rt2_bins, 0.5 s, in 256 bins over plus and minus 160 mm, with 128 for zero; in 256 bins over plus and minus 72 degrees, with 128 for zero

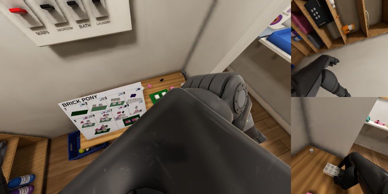R 119 -575 789, 33 -16 -93, -43 -90 0, 15, tips 15 25 124, 15 66 125, 7 45 63, -10 41 57, -22 42 51. L 533 356 1128, 97 -21 14, -25 -88 40, 96, tips 15 12 123, 21 -106 124, 4 -106 125, -13 -107 122, -28 -104 102. Base. Head -44 62. Camera 37 -45 1437, 34 -33 -88, -69 -72 0

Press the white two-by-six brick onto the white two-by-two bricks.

0 165 134 192 140 126 168 255 128 128 128 128 128 128 128 128 128 128 129 127 128 128 128 128 128 128 128 128 128 0 128 128 128 128 128 128 128 128 128 128 128 128 128 128 128 128 128 128 128 128
